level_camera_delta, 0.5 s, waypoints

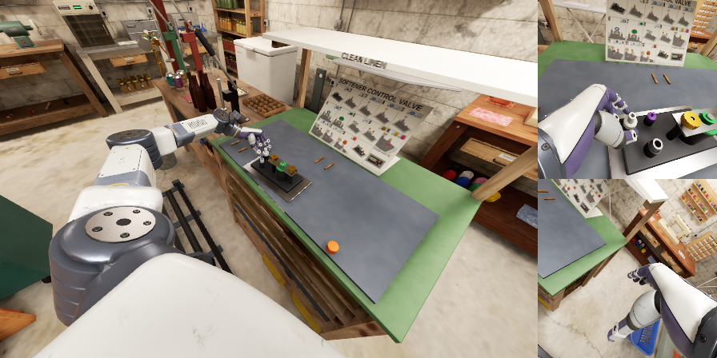R 420 207 -97, 0 100 0, 60 0 80, 96, tips 15 -12 123, 21 106 124, 4 106 125, -13 107 122, -28 104 102. L -16 487 618, 52 71 -47, -67 -1 -74, 17, tips 15 -24 124, 15 -69 125, 7 -44 66, -10 -42 59, -22 -41 53. Base. Head 37 47. Camera 1402, 0 73 68, 100 0 0

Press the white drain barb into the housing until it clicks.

L501493499525500529501t500500500i500500500m499500507r500501506l500501504 B500500500 E500500
